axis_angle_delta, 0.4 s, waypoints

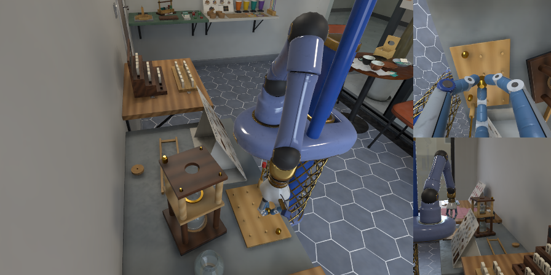R 213 384 117, 1 1 -100, 81 -58 0, 12, tips 0 -14 146, 12 7 146, -13 7 146. Base. Camera 522 784 815, -17 -75 -64, -98 20 2

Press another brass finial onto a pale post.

position: 9.6 2.1 13.6; rotation: -0.99 0.12 -0.01 0.3; gripper: 0.0; thumb: 0.0 1.0 -0.5; index: -1.3 -0.8 -0.8; middle: 1.3 -0.7 -0.7
base: 0.0 0.0 0.0
